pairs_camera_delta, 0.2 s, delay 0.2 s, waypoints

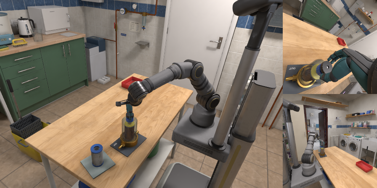R -58 98 903, -6 87 49, -18 -50 85, 45, tips 13 10 104, 18 68 105, 3 68 105. Base. Camera 1558, 6 -86 -50

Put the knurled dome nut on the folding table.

position x=+1 y=+1 z=+0 rotation rx=-0.1 ry=+12.4 rz=+7.0 grip=+1 thumb thumb_x=+0 thumb_y=+0 thumb_z=+0 index index_x=+0 index_y=+0 index_z=+0 middle middle_x=+0 middle_y=+0 middle_z=+0 | base forward=+0 left=+0 turn_left=+0.0
